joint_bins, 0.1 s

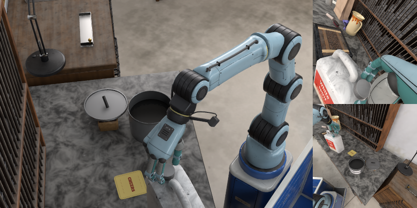R joints -80 -5 14 74 4 61 -7, 321 598 264, -1 0 -100, 7 100 0, 57, tips 17 18 148, 28 92 150, 7 95 149, -11 48 72, -26 48 64. Camera -149 1245 1378, 42 -54 -72, -80 -60 -2

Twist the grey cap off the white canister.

120 130 128 126 102 137 171 124 128 129 128 128 128 128 128 128 128 128 128 128 128 128 128
